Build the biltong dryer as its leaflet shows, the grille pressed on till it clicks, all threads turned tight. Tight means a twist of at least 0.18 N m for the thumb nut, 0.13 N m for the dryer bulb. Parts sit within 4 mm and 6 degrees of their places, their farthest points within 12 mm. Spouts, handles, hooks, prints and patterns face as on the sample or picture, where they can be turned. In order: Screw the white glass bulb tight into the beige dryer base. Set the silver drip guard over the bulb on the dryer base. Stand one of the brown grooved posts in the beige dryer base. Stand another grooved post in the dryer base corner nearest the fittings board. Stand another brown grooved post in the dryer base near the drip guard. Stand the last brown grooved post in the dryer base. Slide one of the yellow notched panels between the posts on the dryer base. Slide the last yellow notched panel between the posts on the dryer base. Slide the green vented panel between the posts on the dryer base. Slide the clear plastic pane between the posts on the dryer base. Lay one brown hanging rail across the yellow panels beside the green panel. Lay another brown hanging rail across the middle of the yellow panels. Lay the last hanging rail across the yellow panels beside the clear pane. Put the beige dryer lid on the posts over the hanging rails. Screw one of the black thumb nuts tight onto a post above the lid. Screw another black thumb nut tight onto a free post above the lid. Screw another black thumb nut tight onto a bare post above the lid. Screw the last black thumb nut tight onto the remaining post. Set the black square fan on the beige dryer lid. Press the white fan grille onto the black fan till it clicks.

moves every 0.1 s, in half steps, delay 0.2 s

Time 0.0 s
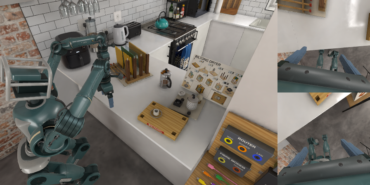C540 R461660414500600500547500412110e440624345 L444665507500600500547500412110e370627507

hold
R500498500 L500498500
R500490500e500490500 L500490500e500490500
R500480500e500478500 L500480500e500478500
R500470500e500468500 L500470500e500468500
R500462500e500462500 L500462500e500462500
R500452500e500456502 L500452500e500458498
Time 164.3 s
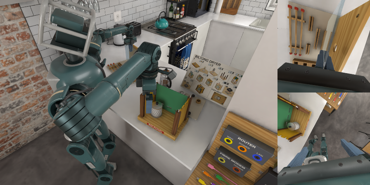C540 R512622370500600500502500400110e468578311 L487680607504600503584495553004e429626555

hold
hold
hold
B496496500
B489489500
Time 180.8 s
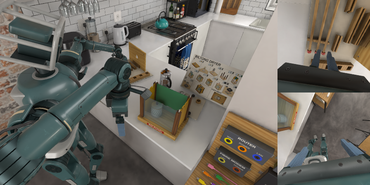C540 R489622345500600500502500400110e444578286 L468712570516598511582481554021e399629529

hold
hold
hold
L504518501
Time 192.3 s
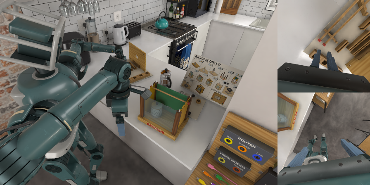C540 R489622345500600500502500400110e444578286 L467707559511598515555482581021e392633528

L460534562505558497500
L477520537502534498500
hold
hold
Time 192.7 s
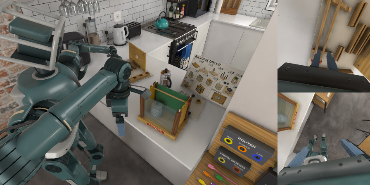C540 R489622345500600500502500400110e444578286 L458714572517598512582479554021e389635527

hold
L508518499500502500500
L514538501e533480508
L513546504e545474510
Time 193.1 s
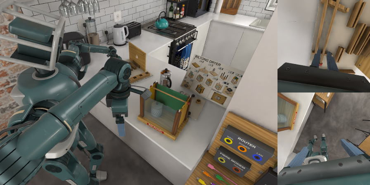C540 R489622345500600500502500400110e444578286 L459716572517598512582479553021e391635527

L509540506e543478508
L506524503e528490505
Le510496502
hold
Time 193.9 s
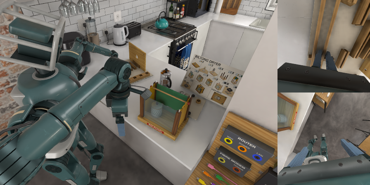C540 R489622345500600500502500400110e444578286 L461724572517598512583479552014e399631529

L500500500500500500497
hold
L500500500500500500497
hold
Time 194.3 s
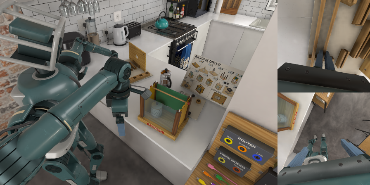C540 R489622345500600500502500400110e444578286 L461724572517598512583479552008e399631529

hold
L502472490
L504444476
L509442451
L515460426
L520478410
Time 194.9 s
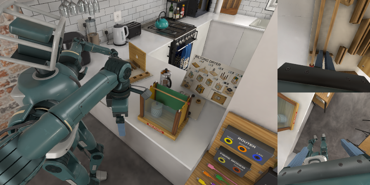C540 R489622345500600500502500400110e444578286 L462718570517598512583479552008e394631528

L521490404
L521494404
L521494404
L521494404
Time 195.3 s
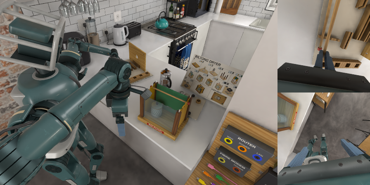C540 R489622345500600500502500400110e444578286 L466712550517598512583479552008e388630527

L519494406
L517494416e516502503
L514494433e518504503
L509498461e512502502
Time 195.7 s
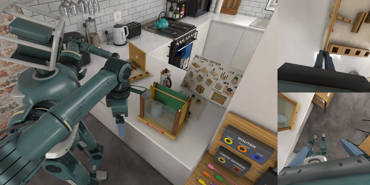C540 R489622345500600500502500400110e444578286 L470711531518598512583479552008e391629528

hold
hold
hold
B500502499
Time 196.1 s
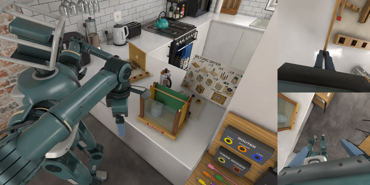C540 R489622345500600500502500400110e444578286 L471710524518598512582479552008e392629528

B499507495
B497515490
B495522485
B494528482
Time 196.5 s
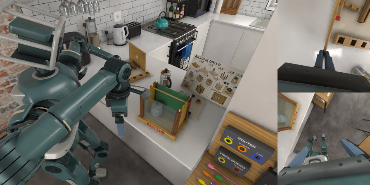C540 R488622345500600500501500400110e443578286 L472710525518598512583479552008e393629529

B493532479
L500500500 B493534478
B493533478
B494531480
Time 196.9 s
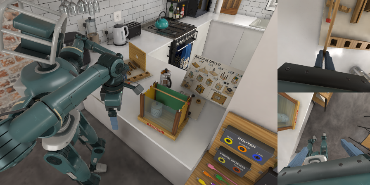C540 R482622354500600500495500400110e433578298 L477710534518598510586479546008e398629544

B495527483
B496520487
B497513491
hold
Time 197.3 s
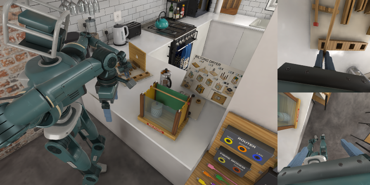C540 R477622361500600500490500401110e425578308 L482710541519598509588479542008e404629555

B498505496
B496510493
B493518488
B491525484
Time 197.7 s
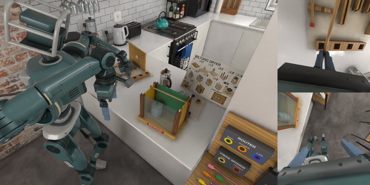C540 R475622362500600501488501401110e423578311 L483710542519598509589479540008e405629558

B490531481
B489534479
B489534478
B489532479
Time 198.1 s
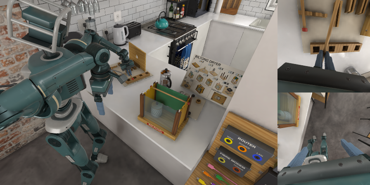C540 R470622370500600500484500401110e416578318 L486710549519598508591479536008e408629566

B490528481
B492523485
B494516489
B497508495
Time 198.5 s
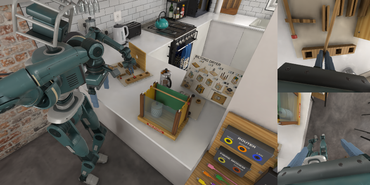C540 R463622379500600500478500403110e405578333 L490710557520598507593479531008e415629581

hold
L500498498502500500500
hold
hold
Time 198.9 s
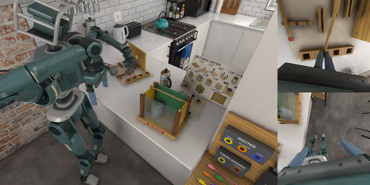C540 R462622381500600500477500403110e404578335 L491710558520598507593479530008e416629582

L503496494500504500500
L513478462502524502500
L528456426501546504500
L535446407503558505500
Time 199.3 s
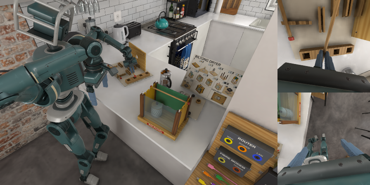C540 R462622381500600500477500403110e404578335 L491710557520598507594479527008e416629582

L533444406503558505500
L533446408503558505500
L533444408503560505500
L533446406503560505500
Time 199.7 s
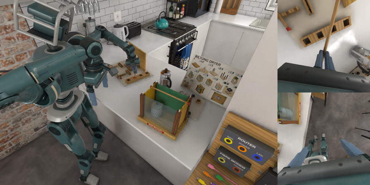C540 R462622381500600500477500403110e404578335 L499697536518598501597483482008e431627580

L533446406501558504500
L533444408501558504500e580472460
L533444408503558505500e582464454
L533444408503558505500
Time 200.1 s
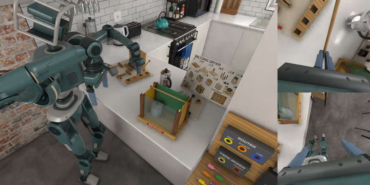C540 R462622381500600500477500403110e404578335 L506686516513599496581486442008e447623574

L533446408503558507500
L532446410501558504500
L533446408501560504500
L533444408503560505500
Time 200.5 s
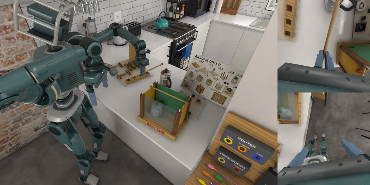C540 R462622381500600500477500403110e404578335 L513674497507600493550491414008e464616561

L533448408503560505500
L535460407504560503500
L538474401504564501500e553480398
L539490397504566499500e548488391
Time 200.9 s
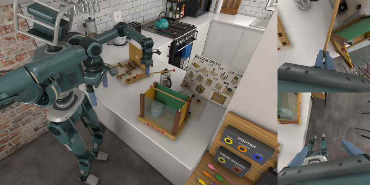C540 R462622381500600500477500403110e404578335 L520664478501600494509494401008e477610544

L539502397506568499500e541500385
L538518399504566499500e533510386
L535530405505562497500
L527538428503548496500
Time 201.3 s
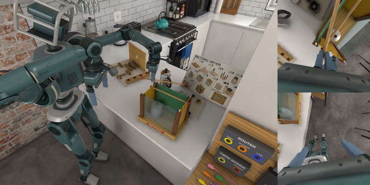C540 R462622381500600500477500403110e404578335 L528664456498600498461497408008e486610519

L519540453503532496500
L510526477500516498500
L505510493500506498500
hold
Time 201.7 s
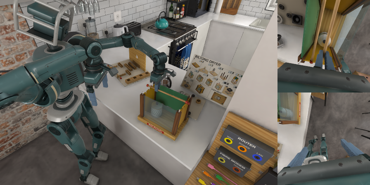C540 R462622381500600500477500403110e404578335 L532671444499600500439500421008e488614506

hold
L500504500498502500500
L500508500
L500512502
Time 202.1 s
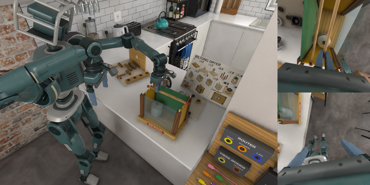C540 R462622381500600500477500403110e404578335 L532671444500600500438500421008e488614506

L500512500500498498500
L500514500
L500514500
hold
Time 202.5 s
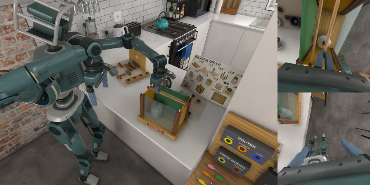C540 R462622381500600500477500403110e404578335 L532674444501600499438500421008e488615506

hold
L500500500
hold
L500502500
L500512500
L500520500
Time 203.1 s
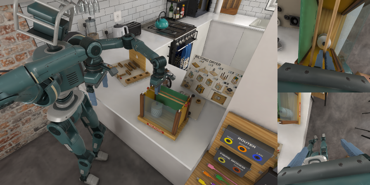C540 R462622381500600500477500403110e404578335 L532675444501600499438500421008e489616507

L500516500
L500506500
hold
hold
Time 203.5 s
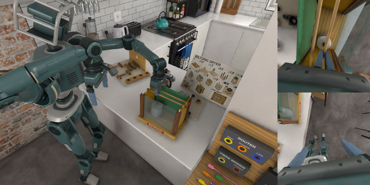C540 R462622381500600500477500403110e404578335 L532677444501600500439500421008e489617506

L500502500500500500513
hold
hold
hold
hold
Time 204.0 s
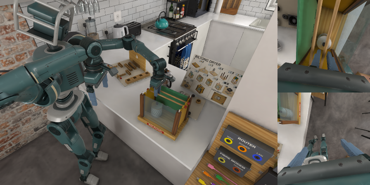C540 R462622381500600500477500403110e404578335 L532678444500600500438500421021e489617507

hold
hold
L500470500
L497444506500496500500
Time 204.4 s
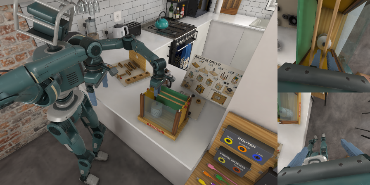C540 R462622381500600500477500403110e404578335 L532678444500600500438500421021e489617507

L479444539502474498500
L456468577507452497500
L445486602509440497500
L440498605508436499500
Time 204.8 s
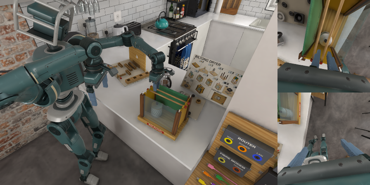C540 R462622380500600500477500403110e404578335 L529669449501600501448501414021e488613510

L440510605508436499500e468488596
L441520603508436499500
L441532601508436501500
L441542599509438504500
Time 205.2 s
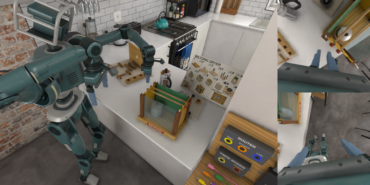C540 R462622381500600500477500403110e404578335 L517669471501600507491507401021e483609532

L442546595509440506500
L443546593507442505500
L443546593507442505500
L442546595507440505500
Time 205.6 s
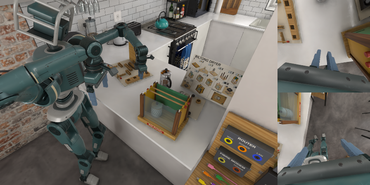C540 R462622381500600500477500403110e404578335 L504678494494599512539514409021e471613553

L443544593507440507500
L443544593507440507500
L443544591507442507500
L443544591507442507500
